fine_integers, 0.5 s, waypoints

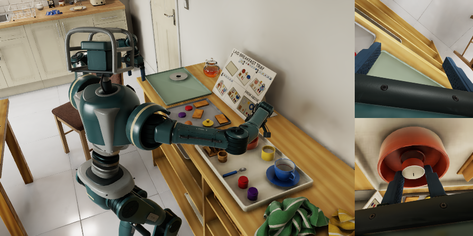R 522 -348 54, 7 42 -90, -99 15 -1, 37. L 420 332 215, 0 0 -100, -1 100 0, 110. Base. Camera -550 -1000 976, 58 61 -55, 69 -72 -6
52178,-34757,5388,-18117,21038,3963,3712,41979,33201,21506,172,-31412,71,11000,0,0,0

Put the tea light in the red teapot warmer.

52163,-34769,3337,-18220,20935,4006,3565,41930,33246,21471,191,-31384,177,11000,-1,-3,-1
